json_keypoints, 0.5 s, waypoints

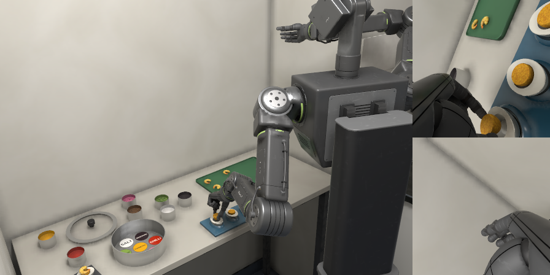R 502 17 655, 51 86 -2, 83 -50 -25, 81, tips 13 -10 103, 18 89 104, 3 90 105, -11 90 102, -24 88 86. L 242 354 55, -5 34 -94, -99 -16 0, 11, tips 13 -23 104, 13 -57 105, 6 -36 58, -8 -33 52, -17 -33 47. Base. Camera -883 573 871, 90 -16 -40, -20 -98 -6
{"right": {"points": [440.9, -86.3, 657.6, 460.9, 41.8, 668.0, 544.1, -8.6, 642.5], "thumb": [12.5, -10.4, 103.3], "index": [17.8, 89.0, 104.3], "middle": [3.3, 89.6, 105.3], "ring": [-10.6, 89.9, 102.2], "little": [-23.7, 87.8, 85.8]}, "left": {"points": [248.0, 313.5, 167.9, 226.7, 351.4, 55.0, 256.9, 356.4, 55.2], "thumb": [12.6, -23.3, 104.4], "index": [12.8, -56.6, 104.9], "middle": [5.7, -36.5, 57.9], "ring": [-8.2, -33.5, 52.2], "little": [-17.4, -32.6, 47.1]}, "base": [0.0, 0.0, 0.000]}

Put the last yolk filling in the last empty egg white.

{"right": {"points": [441.1, -86.5, 657.4, 461.1, 41.6, 667.9, 544.4, -8.8, 642.5]}, "left": {"points": [248.5, 312.4, 156.9, 224.9, 350.9, 44.4, 258.1, 356.6, 44.4], "thumb": [12.5, -20.7, 104.7], "index": [12.6, -59.4, 105.3], "ring": [-8.1, -34.0, 52.5], "little": [-17.5, -31.9, 46.8]}, "base": [0.1, -0.1, 0.000]}
